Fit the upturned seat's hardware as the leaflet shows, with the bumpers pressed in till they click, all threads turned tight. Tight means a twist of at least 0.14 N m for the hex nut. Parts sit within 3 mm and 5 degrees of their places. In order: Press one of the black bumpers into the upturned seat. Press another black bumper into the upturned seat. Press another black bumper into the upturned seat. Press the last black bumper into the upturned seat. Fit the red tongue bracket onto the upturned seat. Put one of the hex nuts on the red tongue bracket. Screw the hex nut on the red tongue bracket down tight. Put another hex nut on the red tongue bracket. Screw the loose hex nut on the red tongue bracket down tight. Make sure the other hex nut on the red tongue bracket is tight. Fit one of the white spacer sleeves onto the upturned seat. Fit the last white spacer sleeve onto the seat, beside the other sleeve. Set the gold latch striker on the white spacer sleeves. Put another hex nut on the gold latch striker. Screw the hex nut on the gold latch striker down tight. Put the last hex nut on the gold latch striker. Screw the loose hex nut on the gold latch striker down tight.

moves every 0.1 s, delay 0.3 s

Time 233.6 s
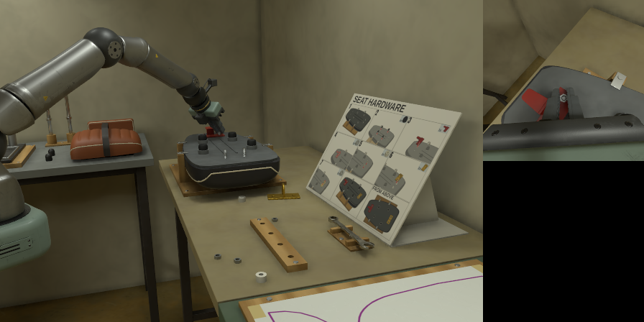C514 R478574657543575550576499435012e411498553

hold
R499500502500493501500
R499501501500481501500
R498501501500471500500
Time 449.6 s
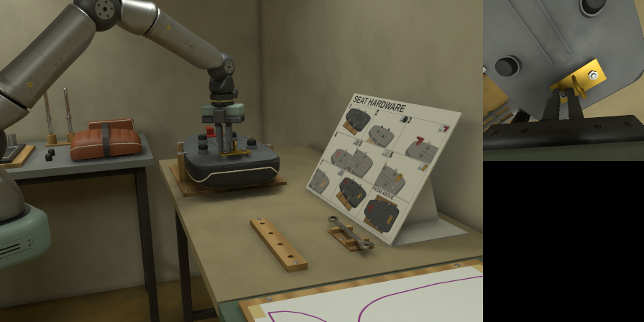C514 R484573572500600500594500466012e420477520

R501500501500552499500
R501500500500551500500
R501500500500546500500
R501500500500540499500
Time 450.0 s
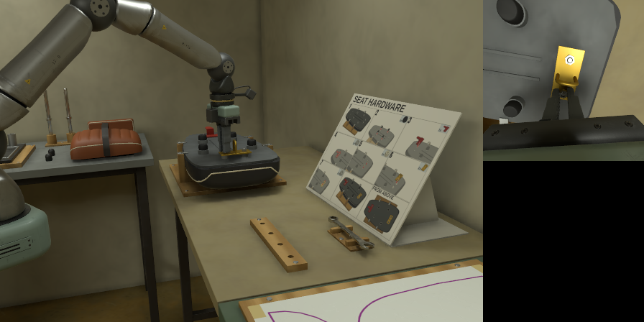C514 R484573572500600499541499409012e417477525

R501500500500529499500
R501500500500518500510
R501500500500509500508
R500500500500500500500
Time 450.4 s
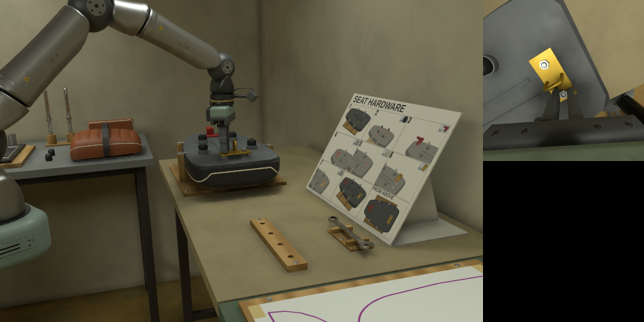C514 R484573572500600500476500403012e414477530

R500498500500482499500
R500496499500465499500
R500497500500455500500
R500499500500450500500
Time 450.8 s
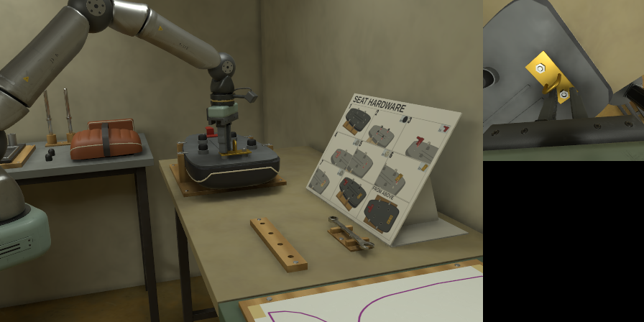C514 R485573572500600500470500405020e413477531

R500500500500448500500
R500500500500447500500
R501500500500448500500
R500500500500448500500
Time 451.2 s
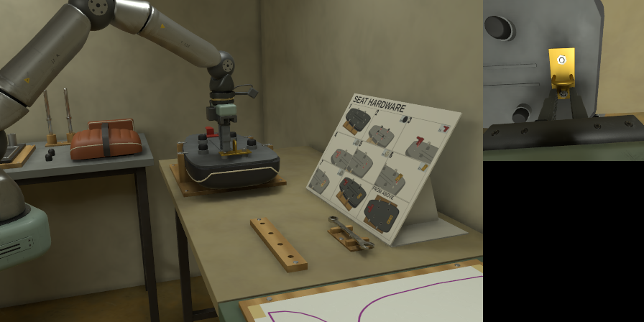C514 R485572572500600500539500408020e415476526

R500500500500448500500
R500500500500448500500
R500500500500448500500
R500500500500448500500
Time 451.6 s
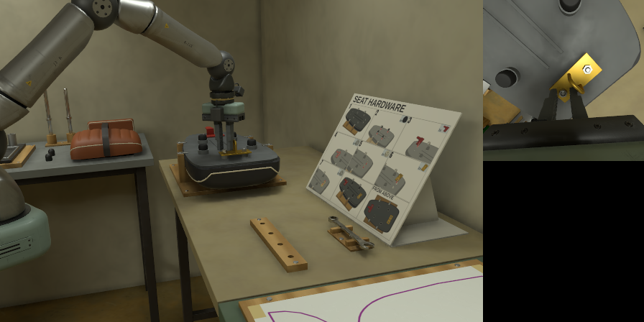C514 R485571572500600500594500465020e419476521

R500501500500448500500
R500500500500449500500
R500501500500454500500
R500502500500462500500
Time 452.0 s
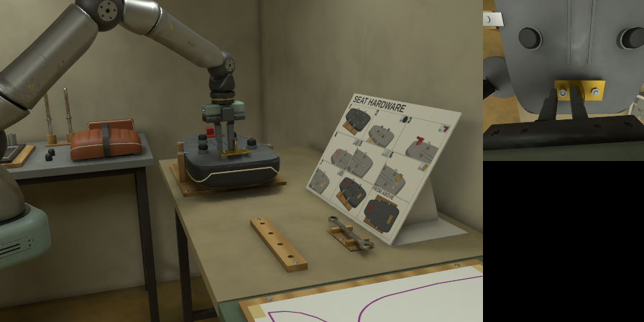C514 R485571572500600501590500543020e423477516

R499503500500472500500
R499502500500482500480
R500501501500491500500
hold
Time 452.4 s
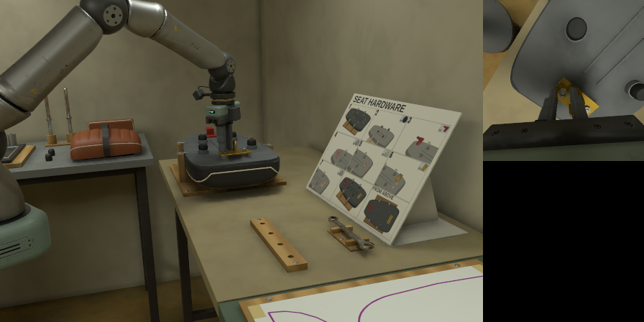C514 R485572572500600500546500589020e426479512

hold
hold
hold
R501501500500519500500
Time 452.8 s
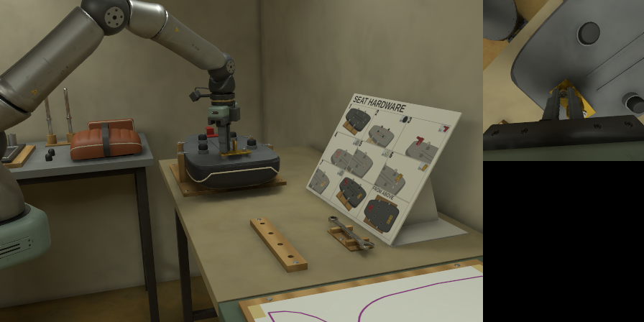C514 R484572572500600500534500594012e427480511

R501501500500537500500
R501501500500546499500
R501501500500551499500
R501501500500553500500
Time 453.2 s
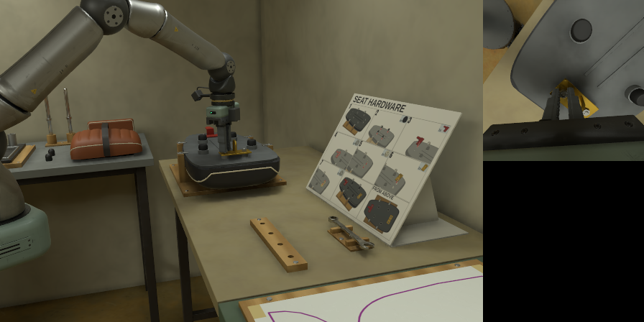C514 R484572572500600500551500586012e427479512

R501501500500553500500
R501501500500553500500
R501501500500553500500
R501501500500552500500
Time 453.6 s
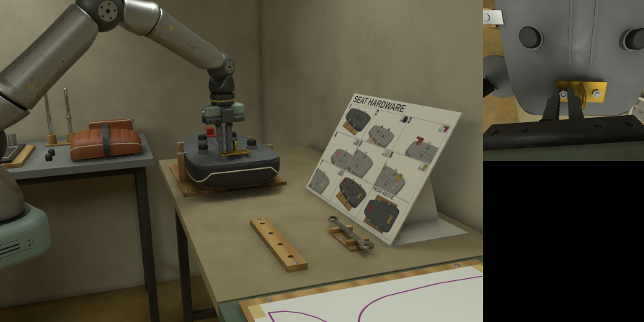C514 R484573572500600500597500526012e423477517

R501501500500552500500
R501501500500553500500e494500509
R501501500500553500500
R501501500500552500500
